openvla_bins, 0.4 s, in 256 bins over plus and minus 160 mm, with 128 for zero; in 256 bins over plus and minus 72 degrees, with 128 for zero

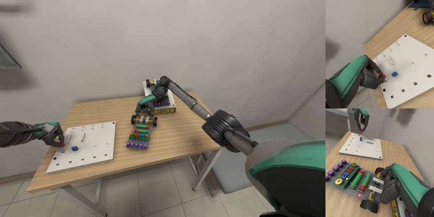R -100 47 643, -8 94 33, -99 -11 7, 37, tips 16 11 124, 15 83 125, 6 43 75, -10 40 66, -21 39 59. L -415 138 468, -4 77 63, 21 63 -75, 0, tips 15 -37 124, 16 -56 125, 6 -44 65, -10 -41 57, -22 -41 52. Base. Head -24 34. Camera 1346, 4 -78 -63

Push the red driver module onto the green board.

128 128 128 128 128 128 96 128 128 128 128 128 129 128 128 128 128 128 128 128 128 128 194 111 138 129 134 133 1 128 128 128 128 128 128 128 127 127 127 127 127 128 127 127 128 128 128 128 128
